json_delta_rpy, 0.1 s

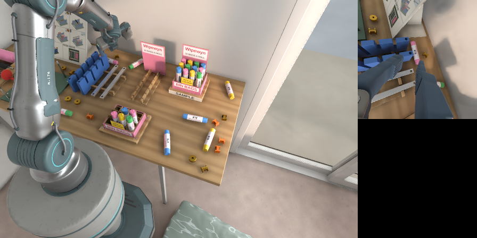R 648 173 154, 41 47 -78, 84 -52 13, 34. Base. Camera -125 -458 827, 57 18 -80, 33 -94 2

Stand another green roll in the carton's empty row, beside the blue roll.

{"arm": {"position": {"x": 5.5, "y": -3.7, "z": -6.2}, "rotation": {"roll": -3.4, "pitch": -0.4, "yaw": 5.2}}}
